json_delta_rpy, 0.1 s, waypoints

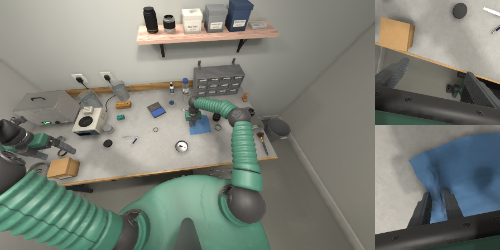R 606 -168 13, 0 0 -100, -7 -100 0, 25. L 419 524 289, 0 0 -100, 0 -100 0, 110. Camera 100 -12 848, 52 -12 -85, -22 -98 0

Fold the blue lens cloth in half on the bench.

{"right": {"position": {"x": 0.2, "y": -5.0, "z": -4.3}, "rotation": {"roll": -0.4, "pitch": 0.1, "yaw": -0.1}}, "left": {"position": {"x": 1.0, "y": -1.4, "z": 0.4}, "rotation": {"roll": 0.1, "pitch": 0.0, "yaw": 0.0}}}
